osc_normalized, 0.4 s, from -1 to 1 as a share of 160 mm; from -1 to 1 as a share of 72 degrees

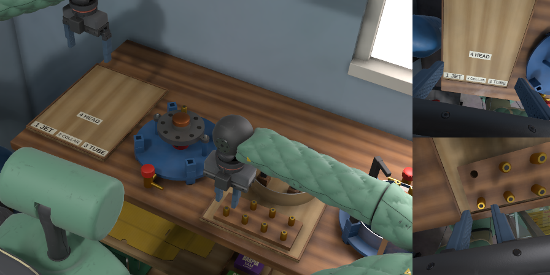R 443 -172 78, 1 0 -100, 0 -100 0, 30. L 606 329 222, 0 0 -100, -5 -100 0, 110. Camera -453 -546 1188, 65 32 -69, 47 -88 4

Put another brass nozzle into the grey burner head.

[0.004, -0.003, -0.165, 0.000, 0.000, 0.000, 0.45, -0.001, 0.002, 0.000, 0.000, 0.000, 0.000, -1.00]
